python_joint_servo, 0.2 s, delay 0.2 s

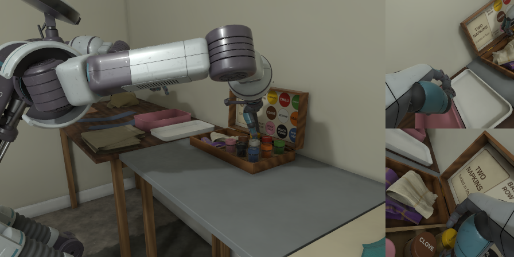R joints -43 132 59 94 88 -31 -1, 854 -218 73, 15 -11 -98, 68 73 2, 50, tips 21 23 153, 30 93 154, 5 93 155. L joints 149 74 -113 131 65 -60 55, 646 277 207, 8 -1 -100, -98 17 -8, 0, tips 44 -96 117, 41 -136 150, 8 -50 80. Torso joints 370. Base. Camera -131 -1148 497, 56 78 -28, 81 -59 -4
right.servo_j([-0.758, 2.312, 1.028, 1.639, 1.538, -0.535, -0.017])
right.gripper.move(0.050)
right.move_thumb(0.021, 0.023, 0.153)
right.move_index(0.030, 0.093, 0.154)
right.move_middle(0.005, 0.093, 0.155)
left.servo_j([2.595, 1.290, -1.973, 2.279, 1.130, -1.048, 0.952])
left.gripper.move(0.000)
left.move_thumb(0.044, -0.096, 0.117)
left.move_index(0.041, -0.136, 0.150)
left.move_middle(0.008, -0.050, 0.080)
torso.move(0.370)
base.move(0.000, 0.000, 0.000)

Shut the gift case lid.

right.servo_j([-0.750, 2.307, 1.037, 1.643, 1.547, -0.551, -0.023])
right.gripper.move(0.053)
right.move_thumb(0.022, 0.022, 0.153)
right.move_index(0.030, 0.095, 0.154)
right.move_middle(0.005, 0.094, 0.155)
left.servo_j([2.595, 1.291, -1.973, 2.280, 1.129, -1.048, 0.953])
